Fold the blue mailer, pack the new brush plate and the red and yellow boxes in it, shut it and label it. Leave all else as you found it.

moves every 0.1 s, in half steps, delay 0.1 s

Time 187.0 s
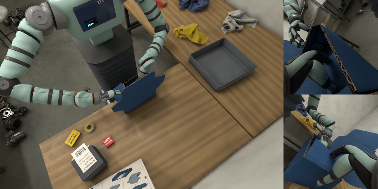C563 R453697346544589513584454527071t513498605i518582606m503582605e355631330 L480714362515596477575504566071t506504603i515419605m503422605e517677454

R512512501487490495500t501530498i499480500m500490500
R510512497485490496500t501526497m500492500
R513514498484488499500t501521497i500489499
R515516499482488504500t500511498i500498499m500499500
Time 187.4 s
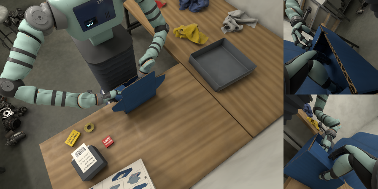C563 R454700345546589508581455538043t513513606i517565607m504571605e357632329 L480714362515596477575504566069t506503604i515421605m503422605e517677454

R514516502481490507500t500501499i501504499m500503499 Lt507494501i503502501
R512516501478492506500t500497500m500503500 Li503501500m500499500
R509516500478494506500t500501500i500500501m500500501 Lt507496501i503501500
R504514500479496508500t500500501i499499500m500500501 Li502501500
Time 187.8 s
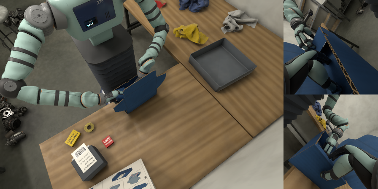C563 R456703345541591497579466550047t513512605i517569606m503573605e363628327 L480714362515596477575504566068t506502604i515421605m503422605e517677454

R502510499478500506500t500500499i500501499m500495500 Lt506497501
R500510500478504504500t500507498i501500499m500498499 Lt506498501i502501501
R498510501479504502500i501499499
R498508501479504502500t500508499i500496500m500499500
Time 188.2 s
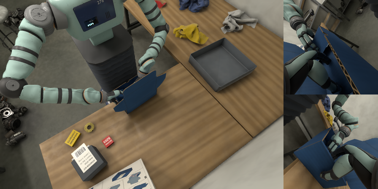C563 R456705345538591482581477554043t513515604i517570605m504570605e365626326 L480714362515596477575504566069t507502604i515420605m503421605e517677453

R497508499477504502500i500495500m500498500
R497508499477502502500i500495500
R497506499477502502500t501504500i500495500m500498500
R496506497477502502500t501505500i500494500m500497500
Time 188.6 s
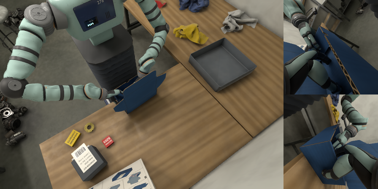C563 R455707344537587466582487556036t513520604i517567605m504568605e368625325 L480714362515596477575504566068t506502604i515421605m503421605e517677454

R497508499479502503500t501506499i500493499m500496499
R497510499481502503500t501507498i500493499m500496499
R497512499484502503500t501508498i500493499m500496499
R497512499489500501500t501508499i500493500m500496500
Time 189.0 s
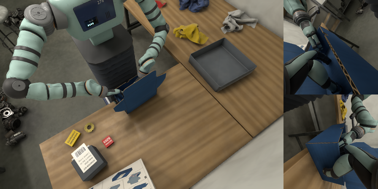C563 R454708344535581452583497556026t513525603i517562604m504564604e371626325 L480714362515596477575504566068t507502604i515420605m503421605e517677454

R496508497t501507499
R496506495499500498500t501509498i501492499m500497500
R495506494504500494500t502510497i501488497m500496499
R494506492507502492500t502510497i501487497m500495499
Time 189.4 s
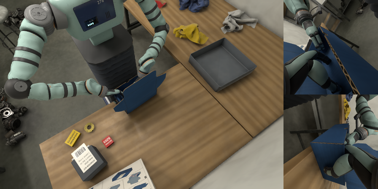C563 R453709344536579450583498556022t512528603i517562605m504561605e368628326 L480714362515596477575504566068t506502604i515420605m503421605e517677453

R494506492507502492500t503511497i500486497
R493504495507500492500t503511497m500495499
R495504494507500492500i500486497e474516511
R495502494506500490500t503511496i500484496m500493498e473518513
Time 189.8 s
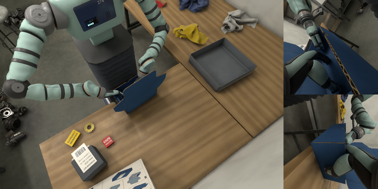C563 R453710343542578454582489556019t512530603i517562605m504561605e362632328 L480714362515596477575504566068t507501604i515420605m503421605e517677453

R496500495506500490500t504512496
R496500495505500493500t504513495i500483495m500492497
R496498495505500496500i500483495
Rt504514495i500482495m500491497
